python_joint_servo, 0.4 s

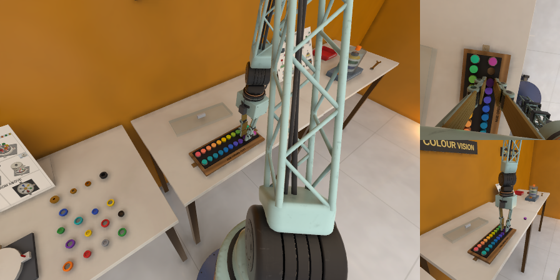R joints 39 40 129 -2 10 -128, 480 -369 919, 0 0 -100, -100 0 0, 23. Torso joints 218. Camera 43 165 1645, 53 -38 -76, -58 -81 0
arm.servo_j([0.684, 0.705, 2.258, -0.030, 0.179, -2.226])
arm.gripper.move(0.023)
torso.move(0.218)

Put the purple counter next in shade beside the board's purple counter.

arm.servo_j([0.686, 0.716, 2.257, -0.032, 0.169, -2.226])
arm.gripper.move(0.000)
